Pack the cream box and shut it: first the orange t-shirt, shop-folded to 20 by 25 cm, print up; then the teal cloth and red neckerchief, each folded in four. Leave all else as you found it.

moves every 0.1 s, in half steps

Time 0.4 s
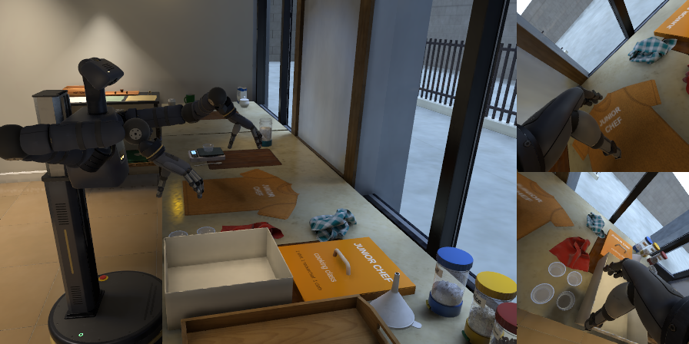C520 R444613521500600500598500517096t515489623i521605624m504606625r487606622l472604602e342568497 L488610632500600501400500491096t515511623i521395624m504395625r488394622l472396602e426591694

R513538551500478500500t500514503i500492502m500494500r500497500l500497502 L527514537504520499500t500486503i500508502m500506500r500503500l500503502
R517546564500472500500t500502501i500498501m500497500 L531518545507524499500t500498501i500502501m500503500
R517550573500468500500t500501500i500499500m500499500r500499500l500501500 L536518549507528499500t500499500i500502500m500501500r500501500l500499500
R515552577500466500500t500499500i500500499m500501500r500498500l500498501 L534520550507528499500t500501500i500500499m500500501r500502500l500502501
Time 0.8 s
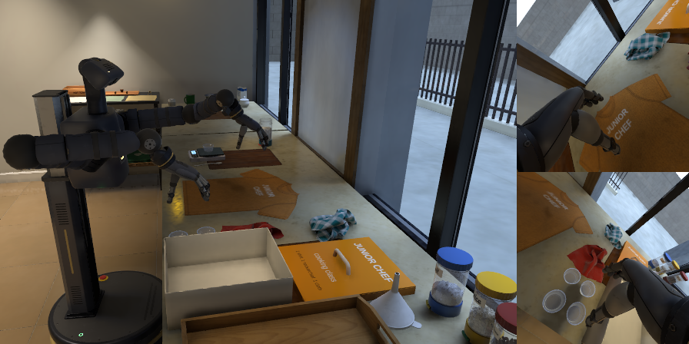C520 R447623535500600500592500538094t515493624i521601626m504603625r488603622l472602604e350574494 L495613642502600506400501510094t515507624i521399626m504398625r488397622l472398604e425593701

R512550577500466500500t500507501i500496501m500498500r500496500l500497501 L534520550509528497500t500493501i500504501m500502500r500504500l500503501
R509546579500468500500t500502501i500498501m500499500 L533522546509530497500t500498501i500501501m500501500
R507542579500468500500t500514502i500492502m500495500r500496500l500499501 L531522545509530497500t500487502i500508502m500504500r500504500l500501501
R504538579501466499500t500498499i500497499 L529520542509530497500t500502499i500503500m500503500
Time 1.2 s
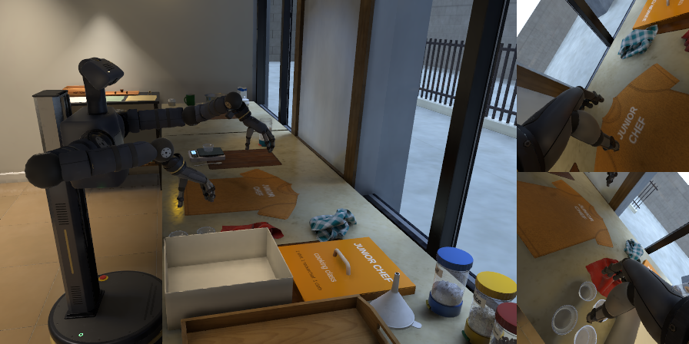C520 R449632550500600500582501557086t515498626i521598627m504601625r488599622l473596606e364585491 L502618651505599511404501529086t515502626i521402627m504399626r488401622l473404606e424597707

R499534581501466499500t500506501i500498500m500497500r500497500l500501500 L527520540507528499500t500494501i500502500r500503500l500499500
R495528582500468500500t501515500i500495500m500495500 L523522536507526499500t500485500i500505501m500505500
R492522582500470500500t500498500i500501500m500499500r500498500l500498501 L520524533506524497500t500503499i500498499m500500499r500503500l500502501
R488516583500474500500t500506500i500495500m500496500 L520522530506520497500t500495500i500503500m500503500
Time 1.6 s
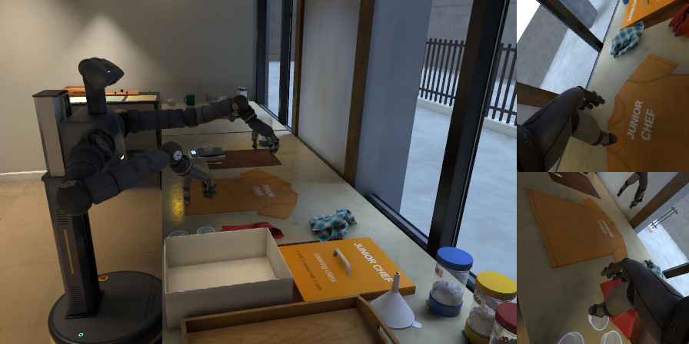C520 R448639569500600500564500577072t515507627i521593627m504596625r488596622l472596607e379605492 L508623660509598516413500549073t515493626i521407627m504404625r488405622l473404607e423600710

R484514584500476500500t499489498i500503499r500498500 L519520529506518497500t500511498i500496498m500502500r500502500l500501500
R481514587500476500500t500493498i500500499l500499500 L516520526504516496500t500504498i500500499m500503500
R481512590500476500500t500493498i500501499m500498500r500498500 L515520527504516496500t500506499i500497499m500501500r500502500l500501500
R478510593500476500500t500499499r500498500 L514518526504516496500t500489501i500506501m500504500
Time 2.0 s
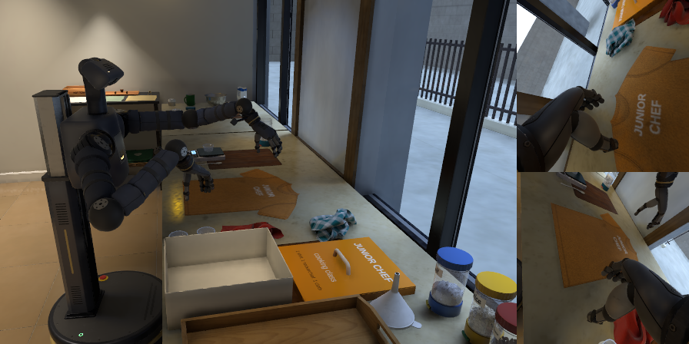C520 R444641586500600500552500586078t515500625i521593626m504593625r488594622l472594607e395622501 L511627665513598518418500558078t515499625i521405626m504406625r488406622l473405607e422602712

R475508593500476500500t500508501i500497501m500496500r500498500l500499501 L514518523504516496500t500499500i500503500m500502500r500502500l500501501
R475506593500476500500t500502500i500499500m500499500 L512520522504516496500t500492500i500504500m500502500
R475506593501476499500t500508500i500495500m500497500r500498500l500498501 L512520522506516497500t501483499i500508500m500504500r500502500l500502501
R475506593501476499500t501515500i500491500m500496500 L512522522506516497500t500503500i500499500m500501500
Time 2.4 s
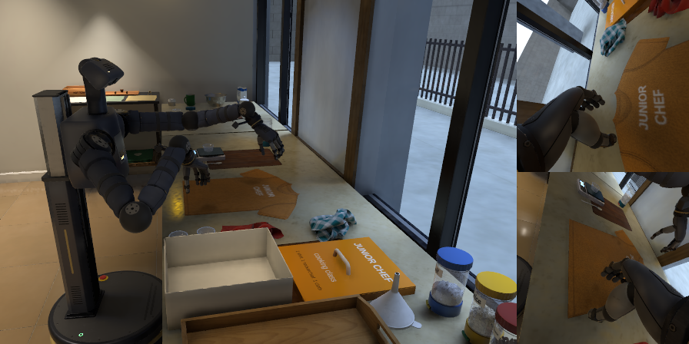C520 R438643608500600500533500594068t515506625i521589626m504590625r488592622l472593608e411631515 L514631670518596520427500568059t516485625i521413626m504410625r488408622l473407608e421604713

R472506593500476500500t500500499i500501500m500498500r500498500l500498501 L512522519504516496500t500495499i500505500m500505500r500502500l500502501
R474508591501476501500t500505500i500497500m500497500 L511524520504516496500t499511499i500497499m499500500
R475508590501476501500t499493499i500502499m500499500r500497500l500498501 L512524522504516496500t500507499i500497499m500501500l500502501
R477510589500476500500t500495499i500500499m500501500r500498500 L512526519504516499500t500506500i500498500r500502500
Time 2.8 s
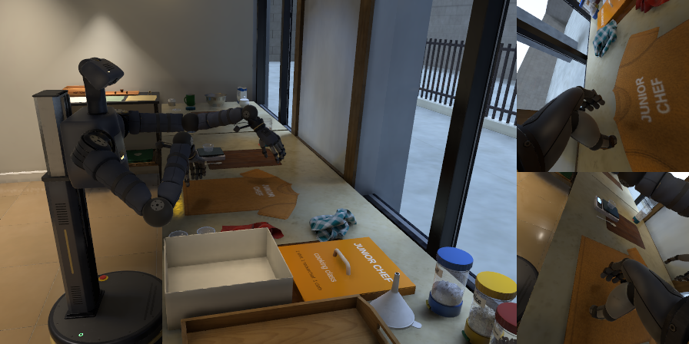C520 R433645628500600500516501599062t515510625i521586625m504587625r488589622l472591609e423636533 L517636675523595521436499577068t515494625i521410625m504412625r488410622l472409609e421607713

R478510587501476499500t500495500i500501500m499500500r500498500 L512530519504516499500t500501500i500501500m500501500r500501500l500501500
R481512584501478499500t500498500m499500500l500499500 L514532517504518496500t500496500i500503500m500501500r500502500l500501500
R481514582500478500500t500501500i500499500m500499500 L515534519504518496500t501488500i500506500m500503500r500502500l500501500
R484518579500476500500t500504500i500498500r500499500l500499500 L515536519504516496500t500498500i500501500m500501500
